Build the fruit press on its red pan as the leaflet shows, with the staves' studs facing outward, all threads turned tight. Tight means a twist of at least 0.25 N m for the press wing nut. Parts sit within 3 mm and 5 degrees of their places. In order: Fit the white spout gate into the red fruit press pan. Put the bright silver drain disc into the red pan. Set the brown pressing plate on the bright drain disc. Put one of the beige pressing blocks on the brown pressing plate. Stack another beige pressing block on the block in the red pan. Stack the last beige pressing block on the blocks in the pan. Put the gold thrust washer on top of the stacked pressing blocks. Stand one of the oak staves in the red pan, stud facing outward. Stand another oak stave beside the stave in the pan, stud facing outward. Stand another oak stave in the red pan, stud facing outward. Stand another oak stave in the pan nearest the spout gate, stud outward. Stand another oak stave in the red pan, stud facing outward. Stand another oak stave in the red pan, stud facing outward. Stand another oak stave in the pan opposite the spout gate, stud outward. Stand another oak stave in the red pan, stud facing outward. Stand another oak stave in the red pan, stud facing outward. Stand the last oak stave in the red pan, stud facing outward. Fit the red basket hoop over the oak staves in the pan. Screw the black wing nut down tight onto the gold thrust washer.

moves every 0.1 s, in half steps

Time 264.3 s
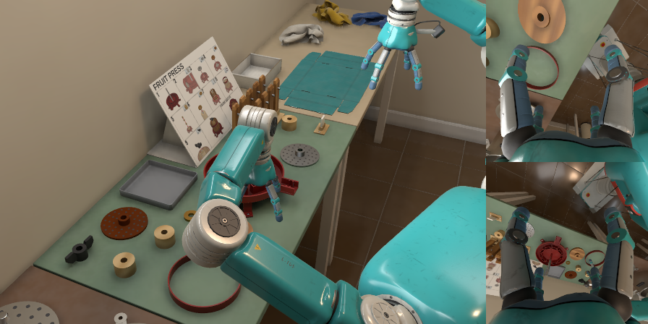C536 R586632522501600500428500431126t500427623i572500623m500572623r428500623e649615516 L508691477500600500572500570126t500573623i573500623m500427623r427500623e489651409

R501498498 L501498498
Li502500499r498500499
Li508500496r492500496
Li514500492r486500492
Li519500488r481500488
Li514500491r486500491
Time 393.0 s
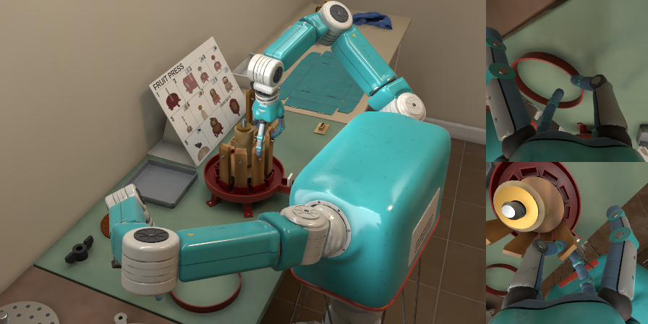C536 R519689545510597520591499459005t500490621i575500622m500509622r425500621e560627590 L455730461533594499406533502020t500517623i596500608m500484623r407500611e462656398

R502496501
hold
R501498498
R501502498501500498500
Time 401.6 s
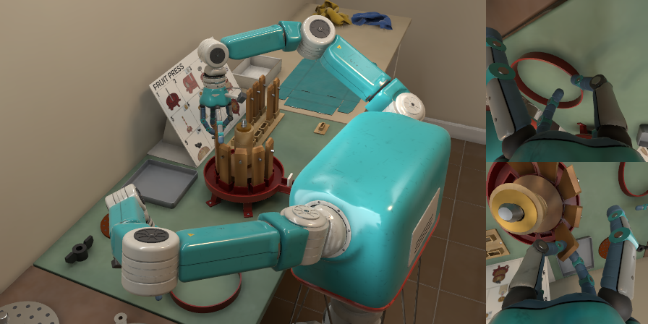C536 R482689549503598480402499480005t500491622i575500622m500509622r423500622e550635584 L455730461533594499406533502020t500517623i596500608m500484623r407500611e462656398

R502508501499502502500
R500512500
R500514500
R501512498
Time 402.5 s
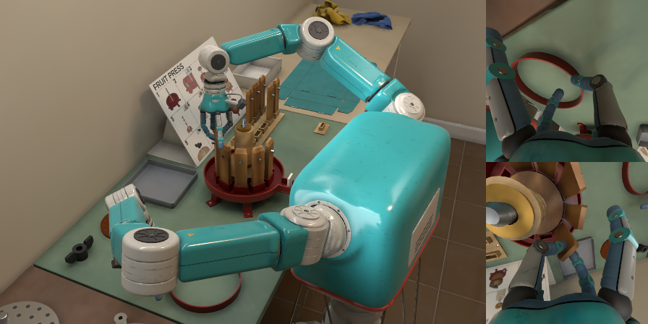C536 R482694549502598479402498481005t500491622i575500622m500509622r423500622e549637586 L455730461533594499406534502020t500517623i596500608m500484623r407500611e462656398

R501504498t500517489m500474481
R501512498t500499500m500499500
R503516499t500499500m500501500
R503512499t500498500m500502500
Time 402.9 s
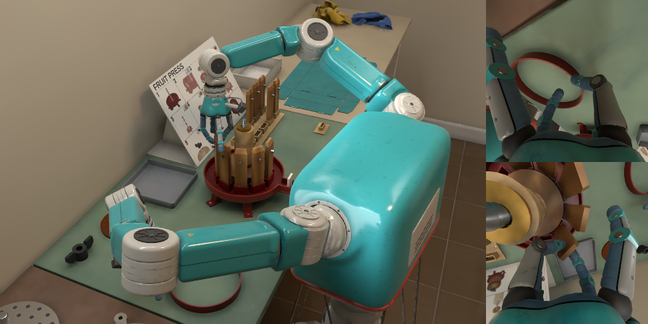C536 R482697549503598479402498481010t500488622i575500622m500511624r423500622e549638586 L455730461533594499406534502020t500517623i596500608m500484623r407500611e462657398

R502504501t500498499m500503499
R501496498t500492500i506500497m500509499r494500497
R501476498t500489501i511500494m500511500r489500494
R500458500i512500494r486500491e506480489
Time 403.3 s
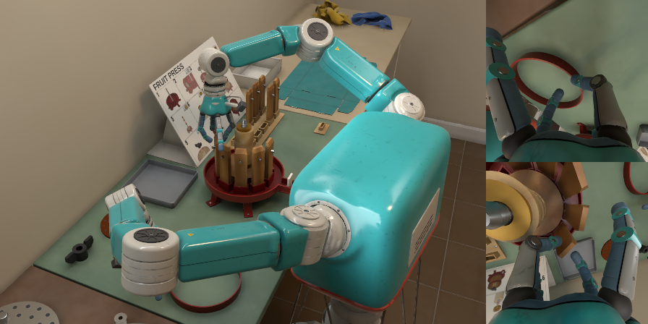C536 R482694549502598479402498481027t500479623i582500618m500519623r416500618e549638586 L455730461534594499406534502020t500517623i596500608m500484623r407500611e462657398

R501454514502500501500t500496501i514500491r489500492
R507462533503504499500i511500492m500502500
R518480571508512498500r494500495
R528498604512520495500i504500496e536490538
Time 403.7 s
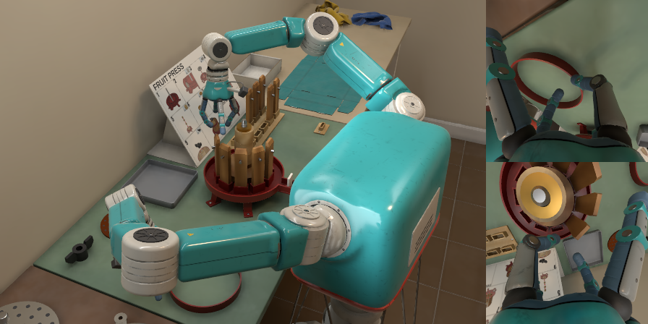C536 R483688558502598482401499485032t500477623i594500611m500523623r410500614e553634588 L455730461534594499406534502020t500517623i596500608m500484623r407500611e462656398

R534508618515526492500i502500498
R533508623519528494500r494500495
R534510626521528495500i501500499e537496536
R536512627521528495500r497500497e533498532
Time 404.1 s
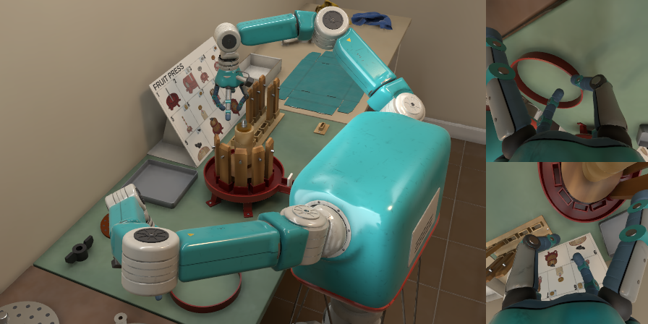C536 R492691589504600496400505508032t500477623i596500609m500523623r405500609e561633597 L455730461533594499406533502020t500517623i596500608m500484623r407500611e462656398

R535512624521528495500e530502528
R535514624522530496500r499500499e525504525
R533514625522528498500r499500499e524506522
R533512623521526500500
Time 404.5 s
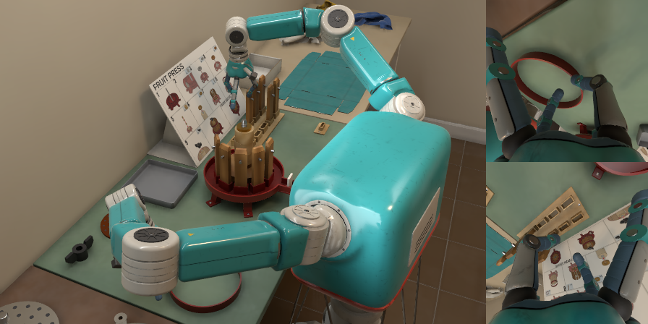C536 R500694617507599510405504530032t500477623i596500608m500523623r404500608e568634602 L455730461533594499406533502020t500517623i596500608m500484623r407500611e462656398

R533512616519522499500
R529510602516516500500
R521508575509510500500
R514502546
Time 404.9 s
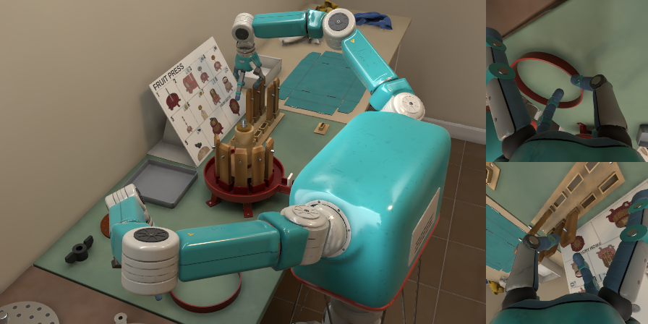C536 R505697635509598518408501540032t500477623i596500608m500523623r404500608e570638607 L455730461533594499406533502020t500517623i596500608m500484623r407500611e462656398

R507500520502500501500
hold
hold
hold
R501504498t500506500m500496500e496496495
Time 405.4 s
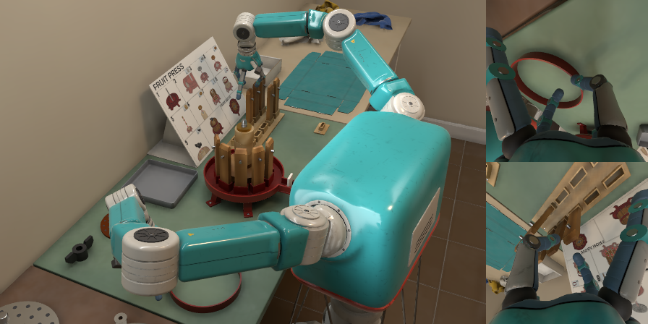C536 R506697638509598519408500540032t500477623i596500608m500523623r404500608e571639608 L455730461533594499406533502020t500517623i596500608m500484623r407500611e462656398

R501512498
R499528497t500506499m500495500
R498540499t500506500m500495500
R498534499t500505500m500495500
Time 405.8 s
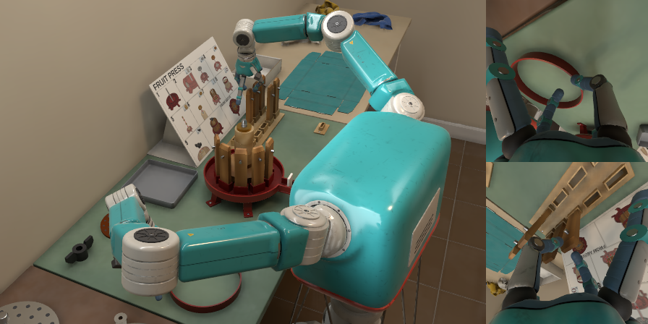C536 R505703638509598519409500540020t500484623i596500608m500518623r404500608e570640608 L455730461533594499406533502020t500517623i596500608m500484623r407500611e462656398

R499520497502500501500t500505500m500495500
Rt500505500m500495500
R503500499t500505500m500495500
Rt500505500m500495500
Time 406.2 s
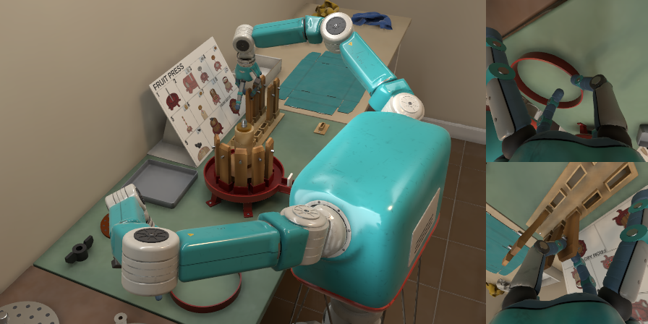C536 R505706638508598520409500540010t500490624i596500608m500513624r404500608e570641609 L455730461533594499406533502020t500517623i596500608m500484623r407500611e462656398

Rt500507496i500500501m500489494r501500501
Rt500519485i498500502m500471478r504500503
R503494499t500529473i495500504m500460459r505500504
R503476499t500531471i495500504m500459455r505500504
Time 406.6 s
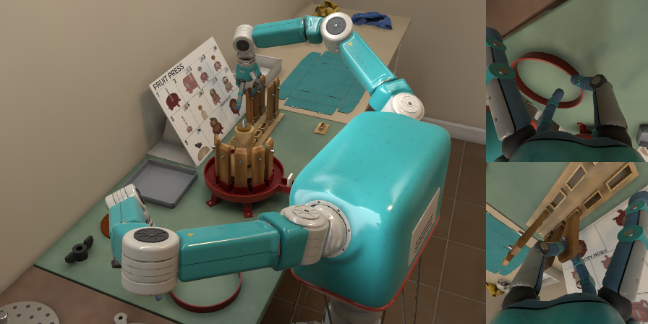C536 R505706638509598519409500540005t500492622i594500610m500511622r407500611e570641609 L455730461533594499406534502020t500517623i596500608m500484623r407500611e462656398

R502456496i495500504m500460456r505500504
R502446488500498500500t500530473i495500504r505500504
R506444472500496500500i495500504r506500504
R516454433500488500500i494500504r506500504e527454487
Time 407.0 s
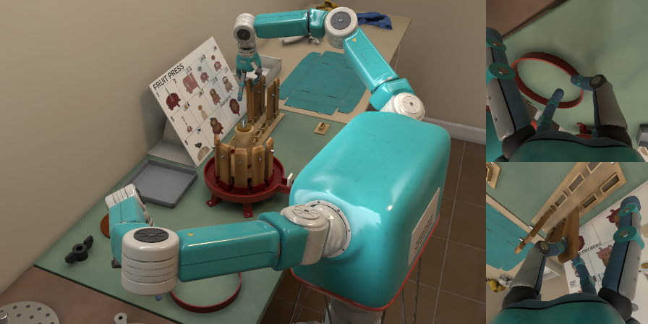C536 R506696635508598519408500539005t500493622i588500615m500511622r413500615e572637607 L455730461534594499406534502020t500517623i596500608m500484623r407500611e462656398

R521464398500480500500i494500504m500459456r506500504e537446486
R526470377500474500500i494500503r506500503e538450484
R528474374500470500500i494500503r506500503e532458483
R526476373500468500500t500529474i494500503r505500503e524464481
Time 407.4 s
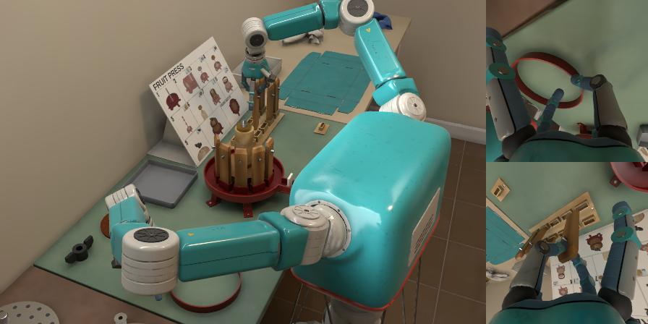C536 R511690607504598521402500518005t500493622i580500619m500511622r421500620e580626604 L455730461534594499406534502020t500517623i596500608m500484623r407500611e462656398

R526476373498468499500i494500503r505500502e515466476
R528478372498470499500e506466472
R527478371498470499500
R527478371500470500500
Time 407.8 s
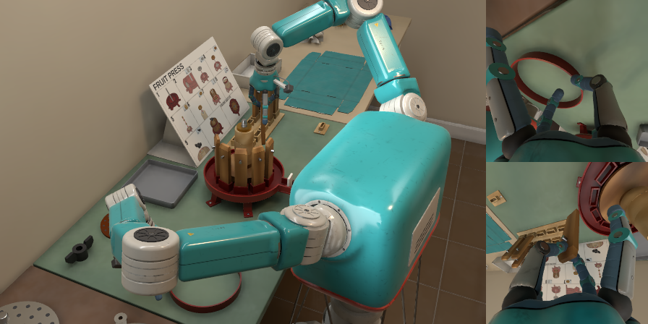C536 R516686579500598521400501495005t500493622i576500622m500511622r425500622e582618598 L455730461533594499406533502020t500517623i596500608m500484623r407500611e462656398

R527482376500472500500
R522490392498478499500e486474458
R519498415498486499500
R511512451
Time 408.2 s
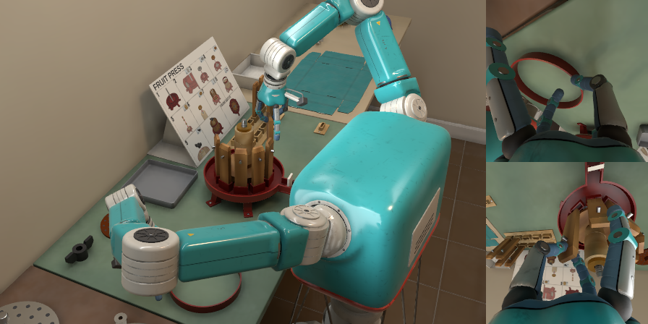C536 R520685559497598521402501481005t500493622i575500622m500511622r425500622e579613589 L455730461534594499406534502020t500517623i596500608m500484623r407500611e462656398

R504522484500498500500
R501518498
hold
hold
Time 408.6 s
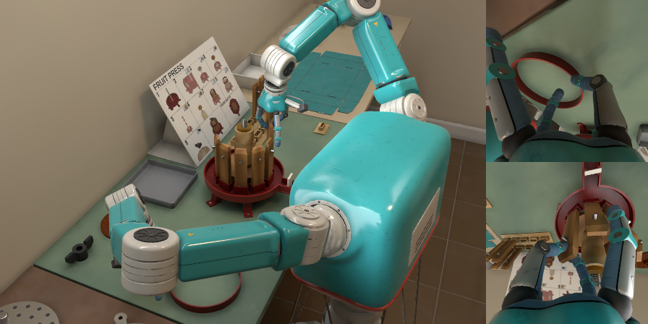C536 R520688557497598522402501480005t500493622i575500622m500511622r425500622e577613588 L455730461533594499406533502020t500517623i596500608m500484623r407500611e462656398

hold
R504502502498498504500
R506506501496498507500
R506506501499498506500
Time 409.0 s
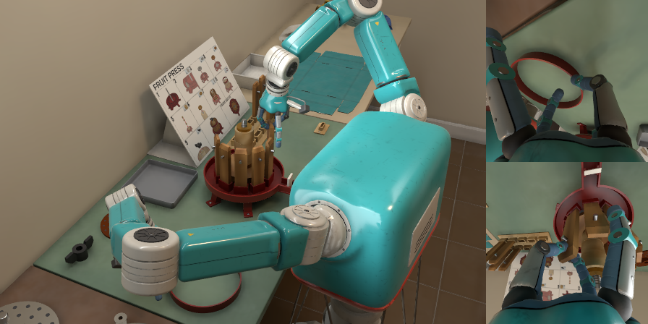C536 R521689557494598520402498480005t500493622i575500622m500511622r425500622e578614590 L455730461533594499406533502020t500517623i596500608m500484623r407500611e462656398

R504508500
R501510498
R500514500
R502512501
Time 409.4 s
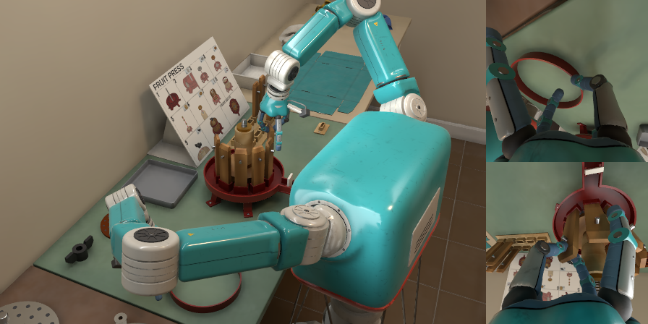C536 R521693557493598521402498479005t500493622i575500622m500511622r425500622e578614590 L455730461533594499406533502020t500517623i596500608m500484623r407500611e462656398

R503506499
R501500498
R501498498
Rm500459455
hold
R501498498t500523482m500465468
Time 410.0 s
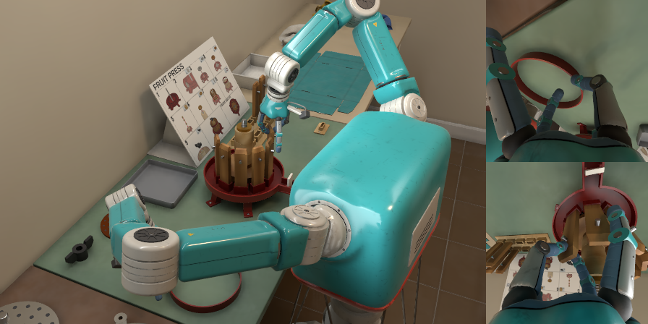C536 R521693557493598521402498479005t500493622i575500622m500511622r425500622e577615590 L455730461533594499406533502020t500517623i596500608m500484623r407500611e462656398

R501506498t500509495m500485492
R502512501t500499500m500501500
R502514501t500498500m500502500
R501512498t500498499m500503499
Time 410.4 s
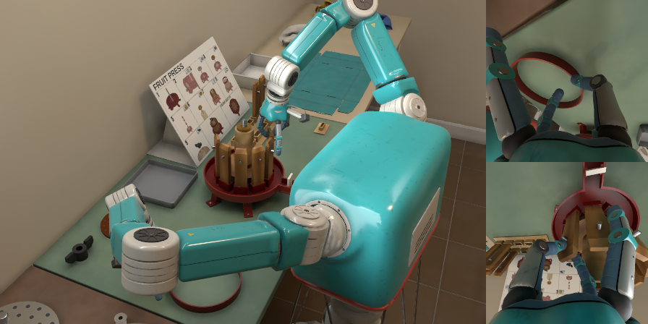C536 R521696557493598521402498479011t500490622i575500622m500514623r425500622e576615590 L455730461533594499406533502020t500517623i596500608m500484623r407500611e462656398

R501506498t500497499m500503499
R503498499t500488500i510500495m500510500r491500495e504496497
R504478500t500489501i512500494m500508501r485500492e513490498
R505456503i512500493r486500492e522488501
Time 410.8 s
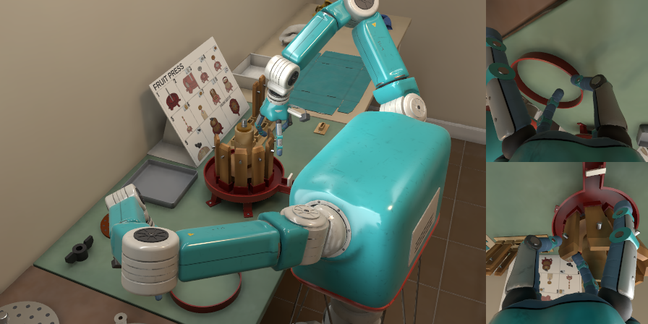C536 R521695557493598521402498479026t500481622i583500619m500520623r418500618e577615590 L455730461534594499406534502020t500517623i596500608m500484623r407500611e462656398

R504450514499502502500i510500493r491500494e529492509
R504456534500504500500i508500494r492500494e533498518
R503468574500512500500i507500494e538510534
R502482610499522497500i505500496e543520546
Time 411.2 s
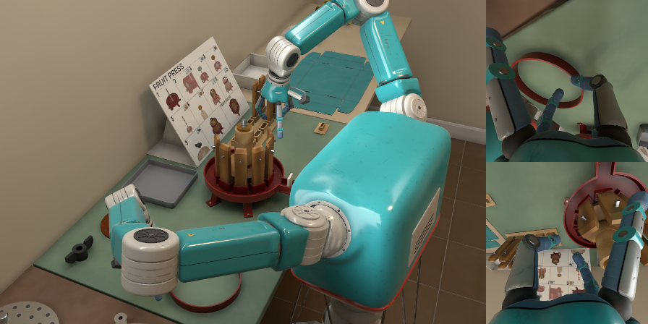C536 R522686569494598520401497486031t500478623i594500611m500522623r406500610e584615594 L455730461533594499406533502020t500517623i596500608m500484623r407500611e462656398

R503492629499526497500r497500498e540526547
R501494632501528498500i503500497e536528542
R502494631501530498500i502500498e528528536
R502498631501530498500e520528531
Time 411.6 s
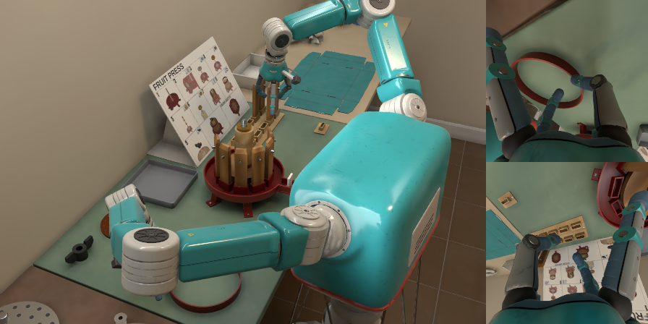C536 R523685598500598520400499507031t500478623i595500610m500522623r403500608e592621603 L455730461533594499406533502020t500517623i596500608m500484623r407500611e462656398

R501500632501530498500i502500498e511526526
R501502632501528498500e501526523
R502508631501528498500e491528520
R501516628501528498500e482532517
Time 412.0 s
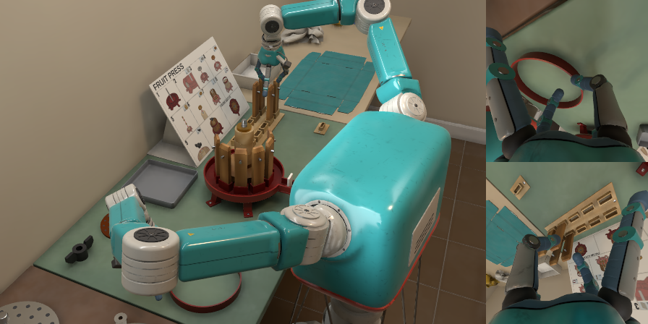C536 R523687627506598519404500529031t500478623i595500610m500522623r404500608e593627609 L455730461533594499406533502020t500517623i596500608m500484623r407500611e462656398

R502530615501524498500e474536518
R502542597501518498500e473536517
R502540560503510499500
R500532525502504501500
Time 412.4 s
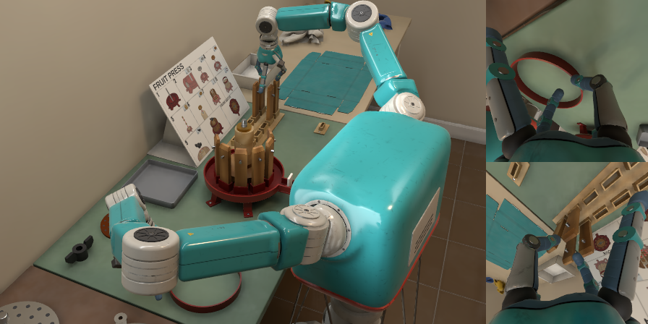C536 R523695645509598518408501539031t500478623i595500610m500522623r404500608e588634612 L455730462533594499406533502020t500517623i596500608m500484623r407500611e462656398

R502516505
R502504501
hold
hold
R502504496t500503500i502500498m500496500
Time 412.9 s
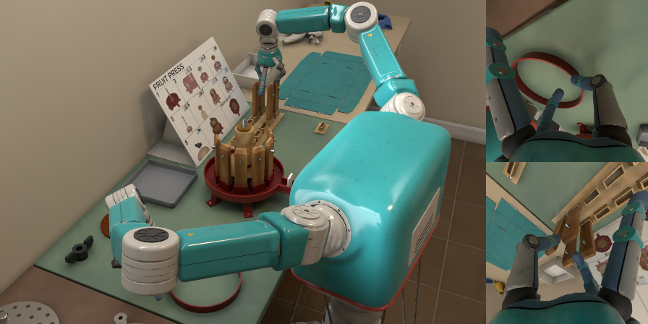C536 R523697646509598519408501539031t500478623i595500610m500522623r404500608e587635613 L455730461533594499406533502020t500517623i596500608m500484623r407500611e462656398

R502512496t500504500m500495500
R501528498m500495500
R504540497502502501500t500504501i502500498m500495500
R504534497t500504501m500495500
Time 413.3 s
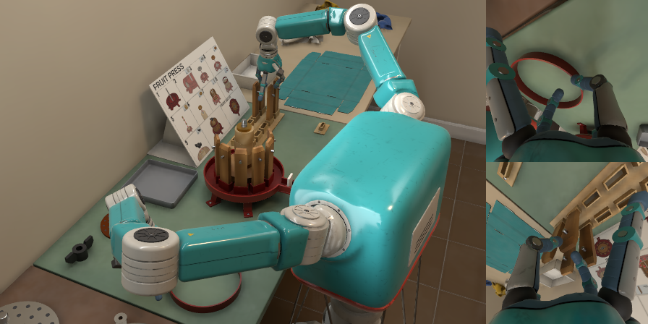C536 R523702645509598519408501540023t500482623i594500610m500518623r404500608e587637614 L455730461533594499406533502020t500517623i596500608m500484623r407500611e462656398

R503518499t500505500m500495500
R501506498t500506500m500494500
R501500498t500506500m500494500
Rt500505500m500494500
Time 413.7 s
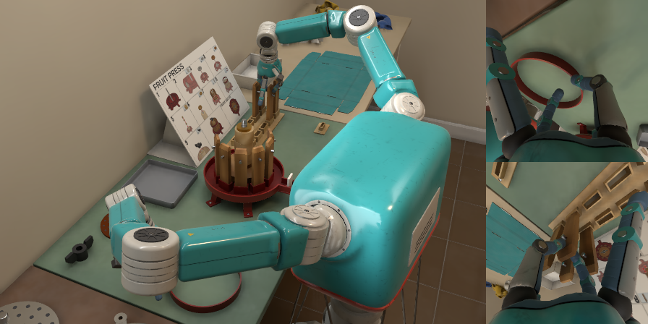C536 R523707645508598519408500540010t500488624i594500611m500512624r404500608e587638615 L455730461533594499406533502020t500517623i596500608m500484623r407500611e462656398

Rt500507496i502500498m500490494
Rt500519486i499500500m500471478r503500502
R501494498t500529474i497500502m500460458r505500504
R501476498t500532471i496500503m500459454r505500504
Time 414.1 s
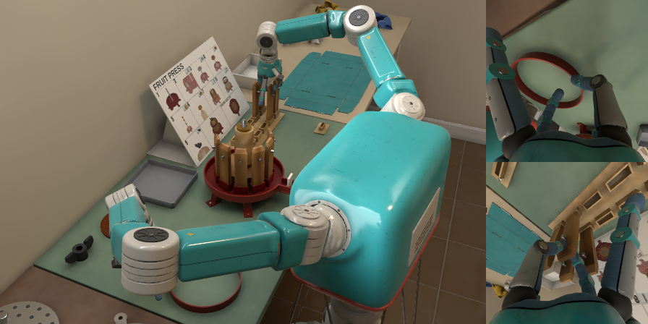C536 R523707645509598519408500540006t500490623i592500612m500510623r406500610e587638615 L455730461533594499406533502020t500517623i596500608m500484623r407500611e462656398

R501454498500498500500t500531472i496500503r505500504e500482491
R498446487500494500500t500530473i498500502r505500504
R489448469501482498500i499500501m500459454r505500504
R475458441500452500500r506500504
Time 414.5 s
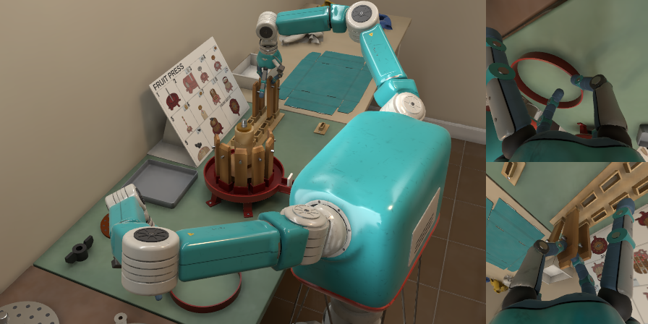C536 R522697642508598520406500534005t500491622i586500617m500510623r412500615e588634613 L455730461533594499406533502020t500517623i596500608m500484623r407500611e462656398

R463468414500420500500
R460476406500400500500t500530474i499500501r505500503e506482489
R460480406500392500500r505500503
R460480406500390500500
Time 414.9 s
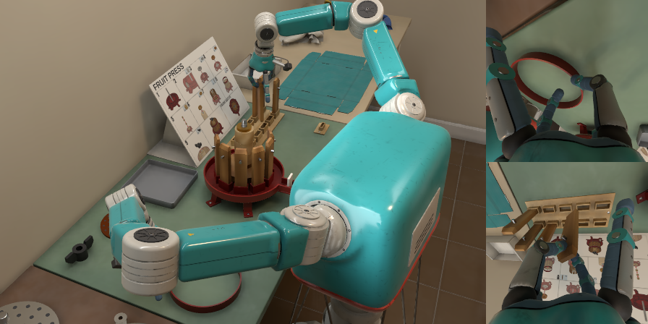C536 R513692623493598520406501465005t500491622i585500618m500510623r418500619e589631611 L455730461534594499406534502020t500517623i596500608m500484623r407500611e462656398

R459482407500390500500e489502499
R459482407498388499500e481504497
R459482407498388499500e473506495
R459484407500388500500e465510493
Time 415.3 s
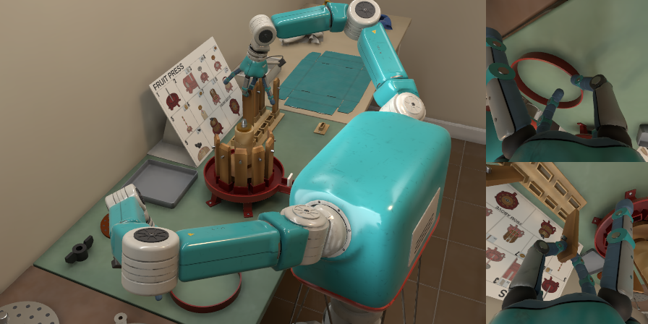C536 R503688602482598507464500407005t500491622i585500618m500510623r420500620e585632610 L455730461533594499406533502020t500517623i596500608m500484623r407500611e462656398

R459482407500390500500e456514490
R459484407500390500500e446518487
R457484408500388500500e436520479
R458486406499388502500e428522470
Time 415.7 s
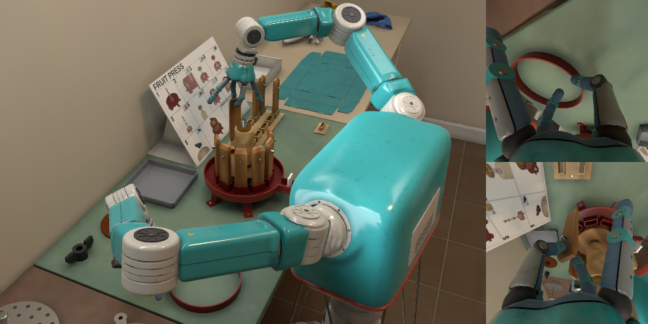C536 R493685581483598491546500411005t500491622i585500618m500510623r420500620e573635607 L455730461533594499406533502020t500517623i596500608m500484623r407500611e462656398

R458488406499394502500e422524460
R461492413500418500500e427520454
R466498425500446500500e441514454
R480512453499472502500
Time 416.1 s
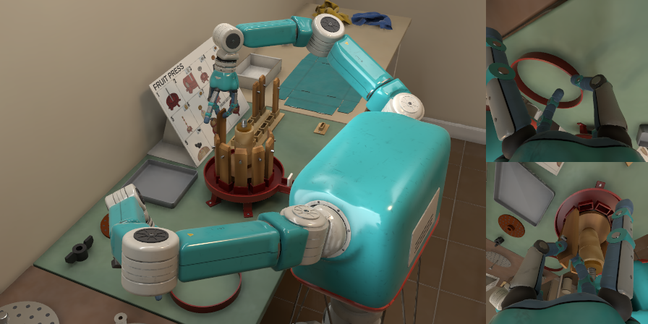C536 R484685562492598482589499455005t500491622i585500618m500510623r420500620e557639597 L455730461533594499406533502020t500517623i596500608m500484623r407500611e462656398

R495522484499490502500
R503516499
hold
R501498498502500501500
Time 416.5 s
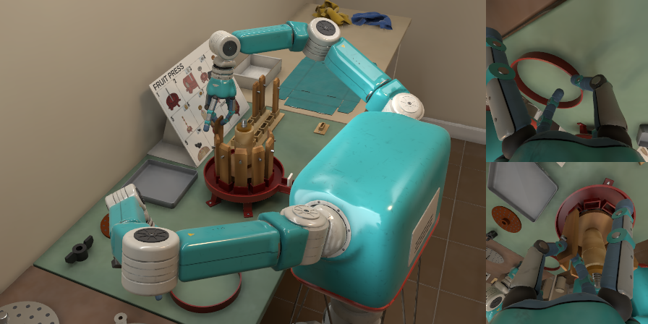C536 R483688560493598481591499460005t500491622i585500618m500510623r420500620e556641597 L455730461533594499406533502020t500517623i596500608m500484623r407500611e462656398

hold
R502498501500500500500
R502502501499500497500m500459453r501500501
R502506501497500494500
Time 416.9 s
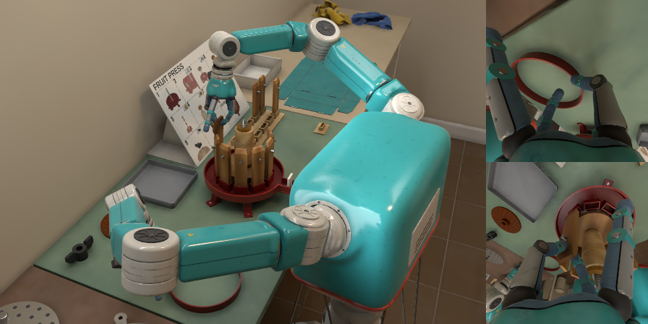C536 R483689560493598481592498460005t500491622i585500618m500510623r420500620e555642597 L455730461533594499406533502020t500517623i596500608m500484623r407500611e462656398

R500508500498498495500
R500508500t500529475r498500499
R503510499501500498500r497500498
R503512499r496500498
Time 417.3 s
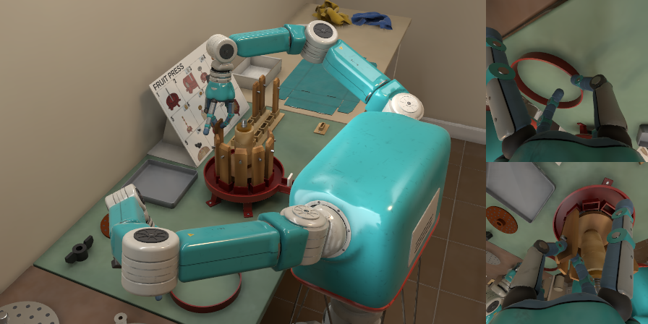C536 R483691561496598480592496460005t500491622i585500618m500510623r418500620e554643597 L455730461533594499406533502020t500517623i596500608m500484623r407500611e462656398

R502510501
R502506501
hold
hold
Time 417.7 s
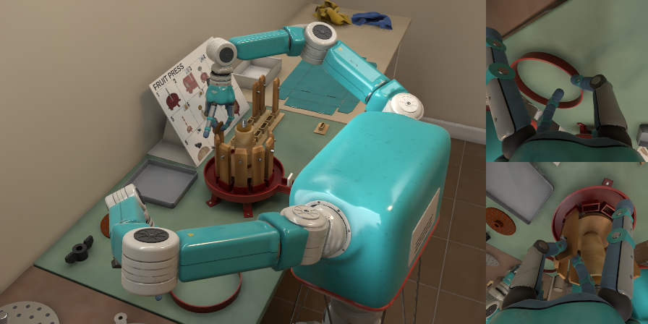C536 R483693561497598480592495460005t500491622i585500618m500510623r416500618e554644597 L455730461533594499406533502020t500517623i596500608m500484623r407500611e462656398

hold
R501506498t500517489m500473480
R501514498t500501500m500499500
R501514498t500499500m500501500
R503512499t500498500m500502500e501502503
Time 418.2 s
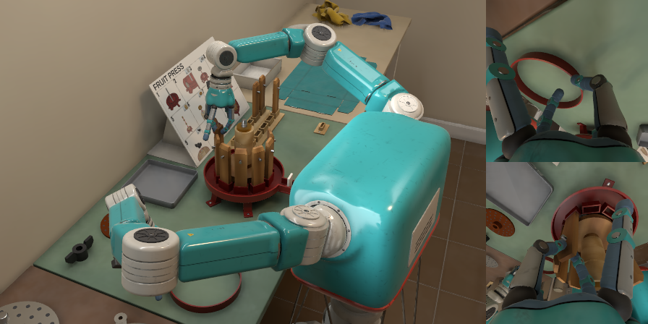C536 R483696561497598480592495460009t500489623i585500618m500512624r416500618e554646598 L455730461533594499406534502020t500517623i596500608m500484623r407500611e462656398

Rt500497499m500502499e502498501
R504498502t500492499i503500498m500508499r497500498
R505488516t500488500i506500496m500511499r493500495
R511480538500504500500t500492501m500509500
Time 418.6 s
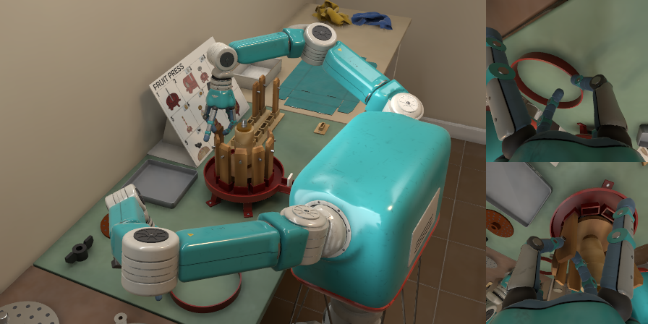C536 R484697561497598480592495461019t500484622i586500617m500516623r415500618e555645599 L455730461534594499406534502020t500517623i596500608m500484623r407500611e462656398

R523482571500528500500t500496501i504500497r495500496
R531488599500556500500i503500497r495500496e563486548
R533492602500584500500i503500497r494500495e571480545
R530494591500602500500i504500497e568476534
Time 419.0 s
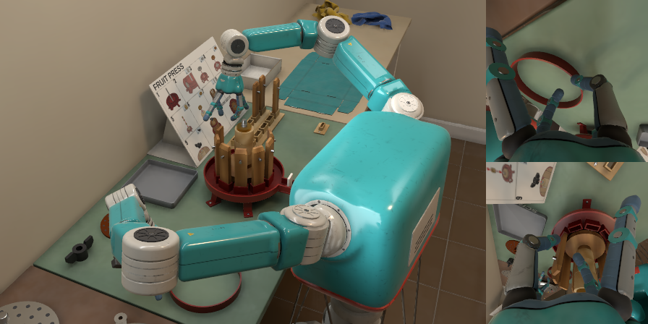C536 R489694581489598483569495428032t500477623i589500615m500523623r407500611e567643607 L455730462533594499406533502020t500517623i596500608m500484623r407500611e462656398

R528496586500610500500r497500497e560474523
R528498586501612498500e551476514
R528500586501612498500i503500497r499500499e541480509
R527500585501612498500i503500497r497500497e529482505
